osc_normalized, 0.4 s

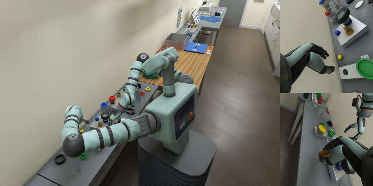R 353 139 880, 1 0 -100, 45 89 1, 21, tips 13 22 105, 18 56 105, 3 55 105. L 513 295 914, 17 13 -98, -63 78 0, 37, tips 13 -15 104, 18 -64 105, 3 -64 105. Base. Camera -326 794 1764, 49 -67 -56, -80 -60 2

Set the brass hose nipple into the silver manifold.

[0.162, -0.524, 0.251, -0.001, 0.001, -0.095, 0.85, 0.000, 0.000, 0.000, 0.000, 0.000, 0.000, 0.000, 0.000, 0.000, 0.000, 0.000, 0.000, 0.000, 0.000, 0.000, 0.08, 0.000, 0.000, 0.000, 0.000, 0.000, 0.000, 0.000, 0.000, 0.000, 0.000, 0.000, 0.000]
